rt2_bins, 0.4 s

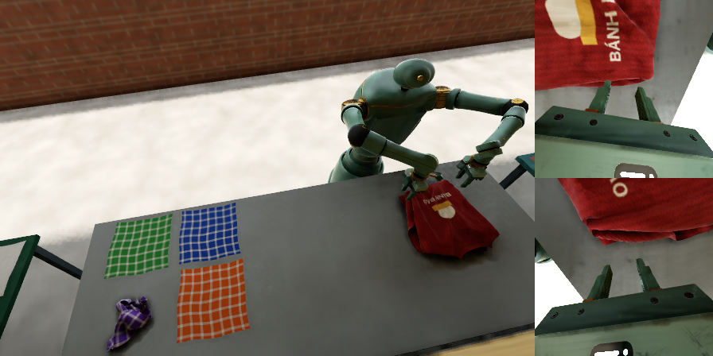R 538 -112 930, 0 -2 -100, 100 -6 0, 43. L 529 170 937, 0 0 -100, -98 19 0, 43. Base. Camera 1113 -840 1955, -62 8 -78, 19 98 -4

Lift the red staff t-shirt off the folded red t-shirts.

0 116 177 116 129 126 125 155 115 119 113 129 128 116 155 128 128 128
